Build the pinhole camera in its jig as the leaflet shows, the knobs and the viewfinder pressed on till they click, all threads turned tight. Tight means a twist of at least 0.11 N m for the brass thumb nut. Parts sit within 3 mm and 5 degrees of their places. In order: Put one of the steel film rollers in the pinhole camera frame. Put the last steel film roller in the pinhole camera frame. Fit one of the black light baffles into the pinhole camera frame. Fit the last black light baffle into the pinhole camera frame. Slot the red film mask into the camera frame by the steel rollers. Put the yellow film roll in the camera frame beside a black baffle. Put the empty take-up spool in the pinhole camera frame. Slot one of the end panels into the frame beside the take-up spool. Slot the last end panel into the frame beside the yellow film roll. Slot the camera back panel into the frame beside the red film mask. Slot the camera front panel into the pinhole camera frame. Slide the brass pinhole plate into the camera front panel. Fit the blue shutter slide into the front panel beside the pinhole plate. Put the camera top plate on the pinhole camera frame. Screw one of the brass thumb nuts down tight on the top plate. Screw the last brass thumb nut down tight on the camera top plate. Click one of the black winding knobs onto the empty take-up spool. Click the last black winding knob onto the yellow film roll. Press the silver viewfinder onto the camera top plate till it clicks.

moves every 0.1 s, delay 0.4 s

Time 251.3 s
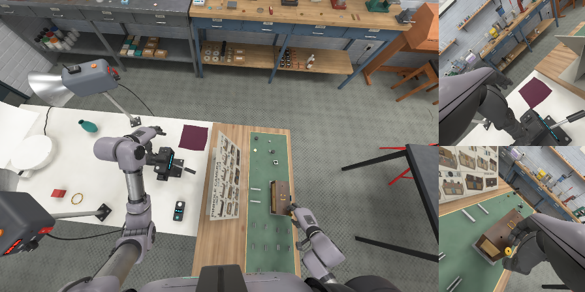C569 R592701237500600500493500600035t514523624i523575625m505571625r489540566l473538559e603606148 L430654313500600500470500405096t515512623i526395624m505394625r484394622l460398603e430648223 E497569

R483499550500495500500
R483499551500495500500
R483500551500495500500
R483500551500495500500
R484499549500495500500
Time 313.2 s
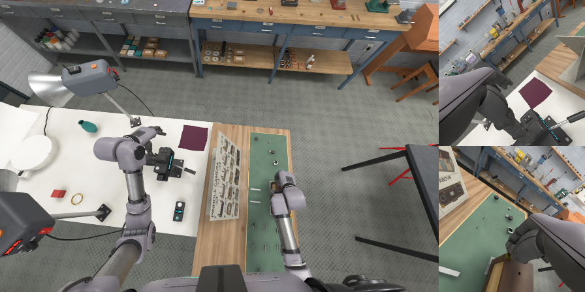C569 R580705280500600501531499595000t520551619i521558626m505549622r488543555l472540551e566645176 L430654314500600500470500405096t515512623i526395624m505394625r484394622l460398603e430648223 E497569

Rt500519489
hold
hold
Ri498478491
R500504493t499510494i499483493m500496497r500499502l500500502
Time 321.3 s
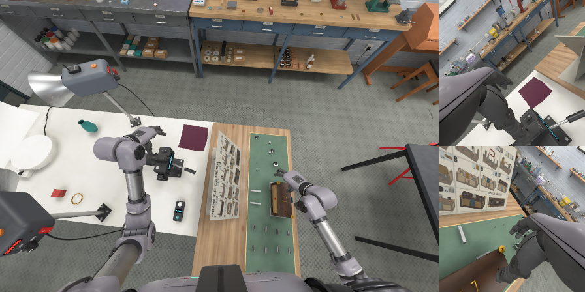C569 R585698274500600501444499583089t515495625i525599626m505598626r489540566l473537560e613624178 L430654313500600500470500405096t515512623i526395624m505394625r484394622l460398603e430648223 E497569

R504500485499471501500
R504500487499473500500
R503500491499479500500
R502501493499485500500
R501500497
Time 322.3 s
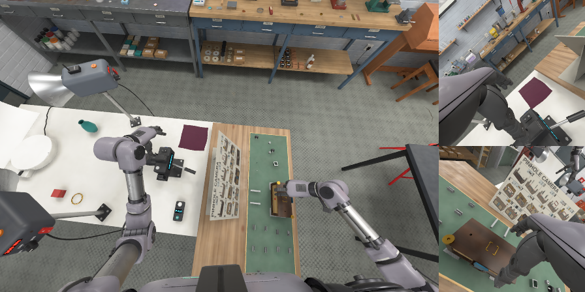C569 R589698261501600500400501510096t515492624i526602625m505602625r489540566l473537560e626615190 L430654313500600500470500405096t515512623i526395624m505394625r484394622l460398603e430648223 E497569

R498517499
R499517500
R499517500
R500517500500500500500
R500516499
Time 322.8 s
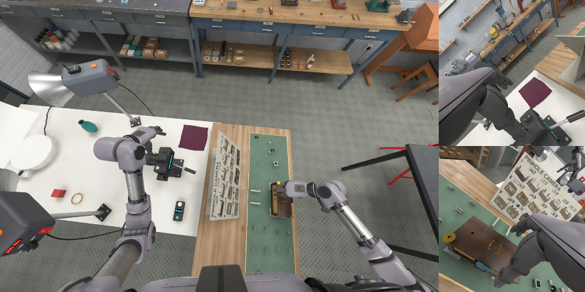C569 R589703261500600500401500510096t515492624i526602625m505602625r489540566l473537560e621621189 L430654313500600500470500405096t515512623i526395624m505394625r484394622l460398603e430648223 E497569

R500512500
R500507500
R500503500
hold
hold
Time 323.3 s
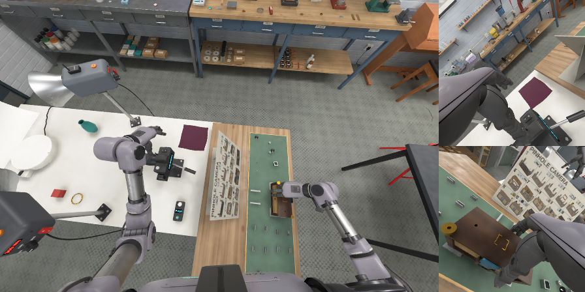C569 R588711261500600500401500510096t515492624i526602625m505602625r489540566l473537560e613628189 L430654313500600500470500405096t515512623i526395624m505394625r484394622l460398603e430648223 E497569

Rt500502500m500498500
Rt500505500i500496500m500495500
Rt500505500m500495500
Rt500505500i500496500m500495500
Rt500505500i500496500m500495500
Rt500505500i500496500m500495500
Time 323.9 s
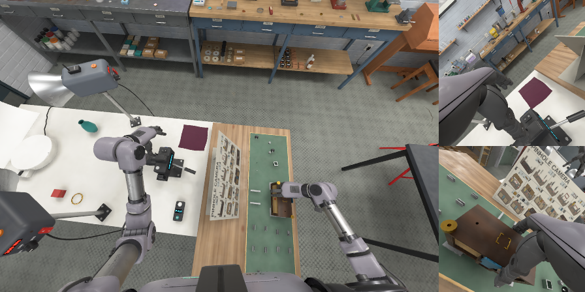C569 R588712261500600500401500510092t515494624i525601626m505600625r489540566l473537560e613629189 L430654313500600500470500405096t515512623i526395624m505394625r484394622l460398603e430648223 E497569

Rt500505500i500496500m500495500
Rt500505500i500497500m500495500
Rt500502500i500496500m500495500
Rt500499500m500495500
Rt500499500i500496500m500495500
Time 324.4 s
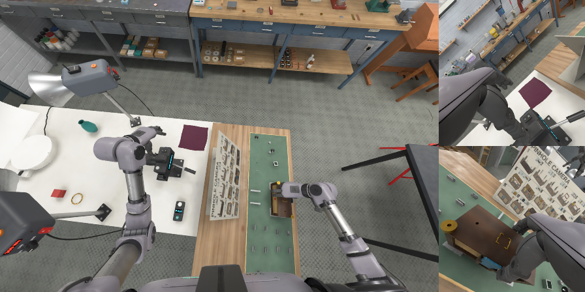C569 R588712261500600500401500510077t515502624i525594626m505592625r489540566l473537560e613629189 L430654313500600500470500405096t515512623i526395624m505394625r484394622l460398603e430648223 E497569

Ri500496500m500495500
Rm500495500
Ri500496500m500501500
Ri500496500m500501500
Ri500496500
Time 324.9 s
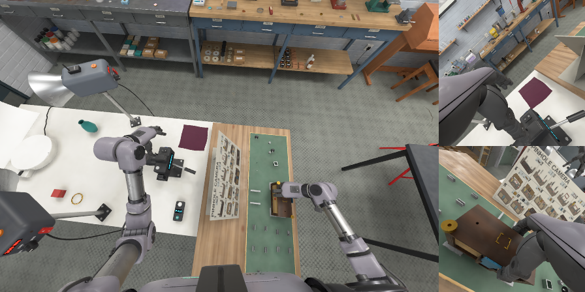C569 R588712261500600500401500510070t515501624i524588626m505585625r489540566l473537560e613629189 L430654313500600500470500405096t515512623i526395624m505394625r484394622l460398603e430648223 E497569

Rt500504501i500500499m500498500
Rt501514501i500495500m500493500r500500498l500500498
Rt501527499i499489500m500488498r500500497l500500497
Rt502534496i499484499m500484497
Rr500500497l500500497
Ri499482498m500482496r500500497
Rt501528496i499481498l500500498
R501495500499500500500m500481496r500500497l500500498
R501493500
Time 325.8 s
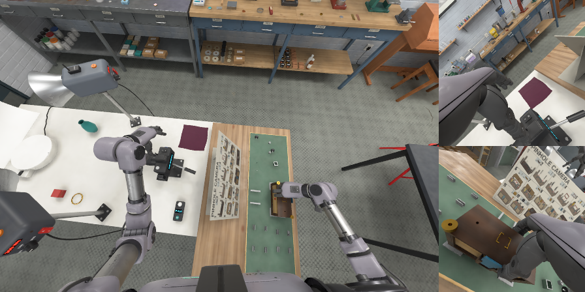C569 R588712261500600500401500510063t515507625i524586626m505585625r489540563l473537557e613629189 L430654313500600500470500405096t515512623i526395624m505394625r484394622l460398603e430648223 E497569

R500492501500500497500m500482496r500501497l500501498
R498493501499500494500
R497493501499500493500
R498493501499500494500r500501498l500501498
R499495500499500496500
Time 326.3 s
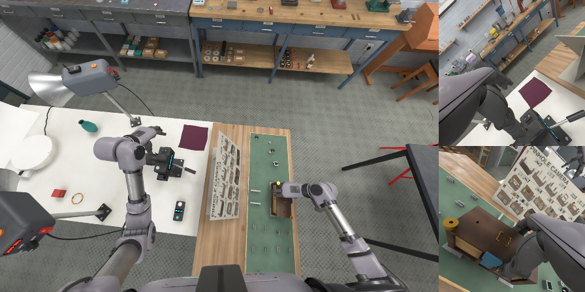C569 R588710264500600500400500509061t516509624i524585625m505584625r489540559l473537554e614627192 L429653314500600500471500404096t515512623i526395624m505394625r484394622l460398603e431647224 E497569

hold
hold
hold
R501500501496500503500
R501501502492500506500
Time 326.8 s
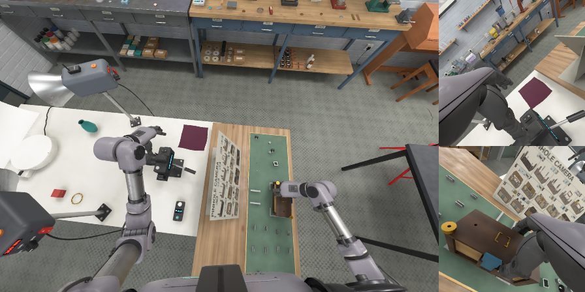C569 R587709261509600499401509511060t514509624i524585625m505584625r488542556l472539551e611630187 L430654313500600500470500405096t515512623i526395624m505394625r484394622l460398603e430648223 E497569

R502501503490501507500
R502501502490501507500
R501501501494500505500
R500499501498500502500
hold
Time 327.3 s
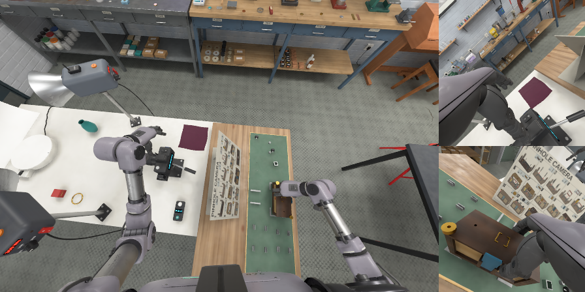C569 R587708264504600492401504510060t514509624i524584625m505584625r488542556l472539551e612631195 L429654314500600500471500404096t515512623i526395624m505394625r484394622l460398603e431647224 E497569

hold
hold
R501499500499500500500
hold
hold
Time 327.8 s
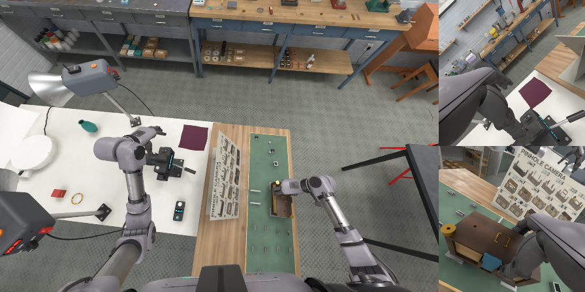C569 R587710261498599485401499511060t514509624i524584625m505584625r488542556l472539551e611632195 L430654313500600500470500405096t515512623i526395624m505394625r484394622l460398603e430648223 E497569

R500498500499501501500
R501498500499502501500t504528496r500501500l500501500
R501500499
R500501499
R500502500
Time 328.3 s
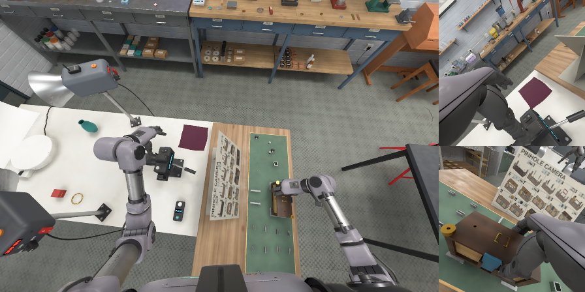C569 R587710261497599484401499511060t514509624i524584625m505584625r488542556l472539551e611632195 L430654313500600500470500405096t515512623i526395624m505394625r484394622l460398603e430648223 E497569

R500502501
R500502500499500500500
R500502499498500500500
R501502500
R501502501
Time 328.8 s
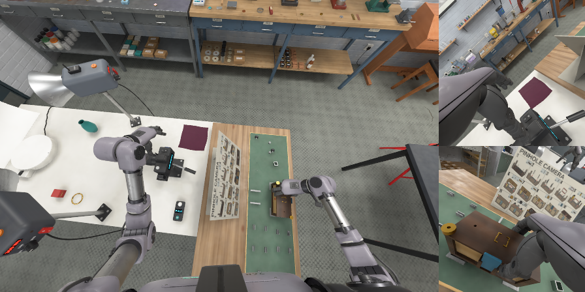C569 R587711261496599484401499513060t515509624i524584625m505584625r488543556l472540551e610632195 L430654313500600500470500405096t515512623i526395624m505394625r484394622l460398603e430648223 E497569

R500502501498500500500
R501503501
R500498500500500500500
hold
R501499500
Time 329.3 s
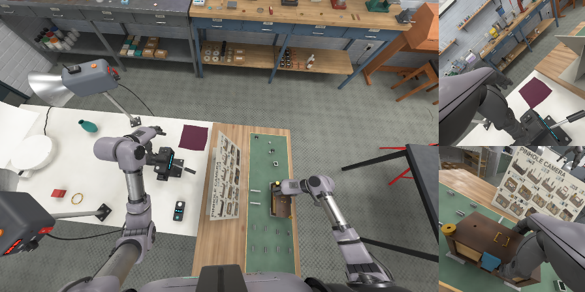C569 R587712261496598482401499513060t515509624i524584625m505584625r488543556l472540551e609634196 L430654313500600500470500405096t515512623i526395624m505394625r484394622l460398603e430648223 E497569

hold
hold
hold
R500498500499499500500
R499498499499498500500
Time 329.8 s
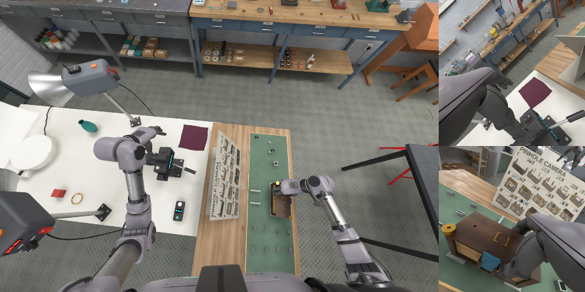C569 R587712261496598482401499513060t515509624i524584625m505584625r488543556l472540551e609634196 L430654313500600500470500405096t515512623i526395624m505394625r484394622l460398603e430648223 E497569

hold
R500498500
hold
hold
hold
hold
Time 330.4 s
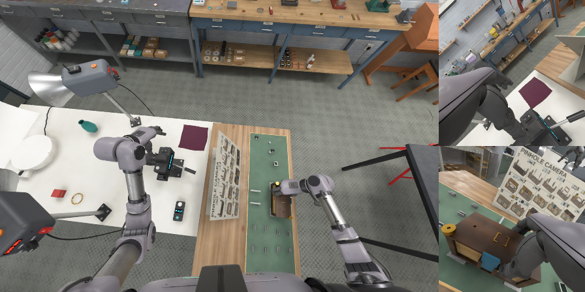C569 R587712261496598482401499511060t515509624i524584625m505584625r488543556l472540551e609634196 L430654313500600500470500405096t515512623i526395624m505394625r484394622l460398603e430648223 E497569

R501500501499500500500t501528497
R501501501498500500500
R500501502497500500500
hold
R500499500500500500500
hold
R501499500
hold
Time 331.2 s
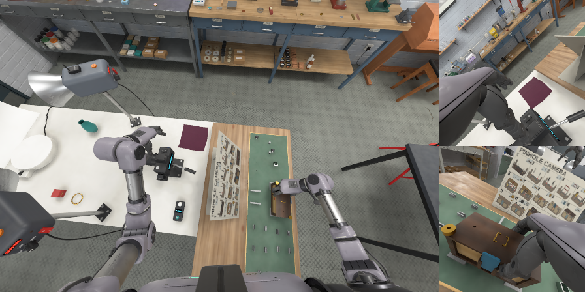C569 R587712261496598479401499512060t515509624i524584625m505583625r488543556l472540551e608635198 L430654313500600500470500405096t515512623i526395624m505394625r484394622l460398603e430648223 E497569

hold
R500499500499499500500
hold
R501499500499499501500
R500499499
R500500500499499501500
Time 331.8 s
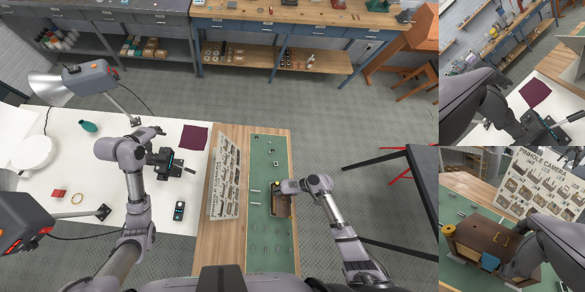C569 R587712261496598480401499512060t515509624i524584625m505583625r488543556l472540551e608635197 L430654313500600500470500405096t515512623i526395624m505394625r484394622l460398603e430648223 E497569

R500501500498499501500
R501501501
R500501501498500500500
R500501501497499500500
R500501501
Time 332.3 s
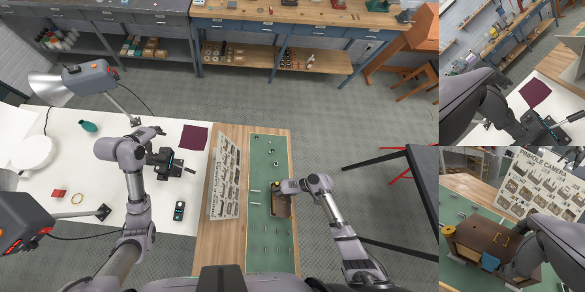C569 R587713261495597478401497511060t514509624i524584625m505583625r488543556l472540551e607635198 L430654314500600500470500405096t515512623i526395624m505394625r484394622l460398603e430648223 E497569

hold
R500499500499500500500
hold
hold
R500501499t501519499i499489500m500490499
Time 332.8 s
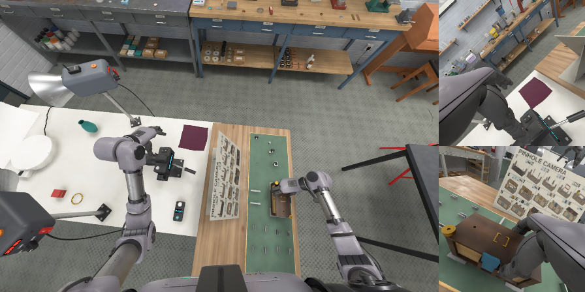C569 R587714261495597476401497511060t515509624i524584625m505583625r488543556l472540551e606637200 L430654313500600500470500405096t515512623i526395624m505394625r484394622l460398603e430648223 E497569

Rt500504500i500497500m500497500
Rt500499500i500501500m500501500
hold
R500500500500500500500t501500500i500501500m500501500
R500500500t501500500m500501500
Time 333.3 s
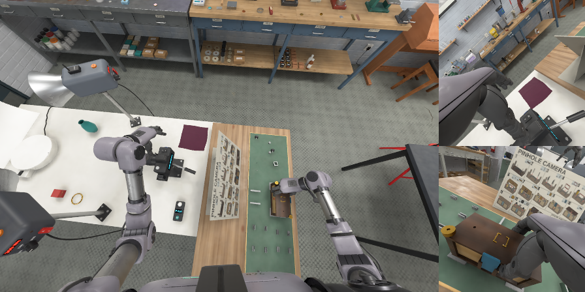C569 R587714261494597475401497511061t514508624i524584625m505584625r488543556l472540551e606637201 L430654314500600500470500405096t515512623i526395624m505394625r484394622l460398603e430648223 E497569

Rt500497500i500503500m500503500
Rt501493500i501508500m500508500r500499504l500499503
Rt501489500i501512500m500510500r500499505l501498505
Rt502486499i501511500m500511500r500499505l501498506
Rt502487499i501507500m500509500r500499505l500499505
Rt500495500m500505500r500499505
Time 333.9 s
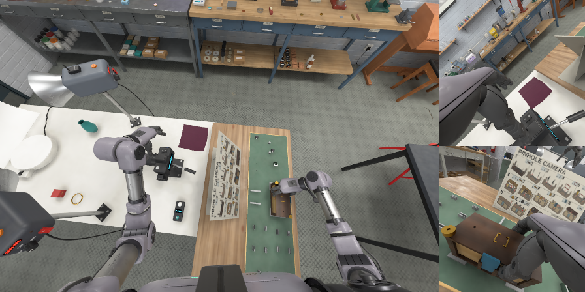C569 R587714261495597475401497511068t514504624i524588625m505587625r488543556l472540551e606637201 L430654314500600500470500405096t515512623i526395624m505394625r484394622l460398603e430648223 E497569

Rt500502501r500499504l500500502
hold
hold
Rr500500501
R500497500
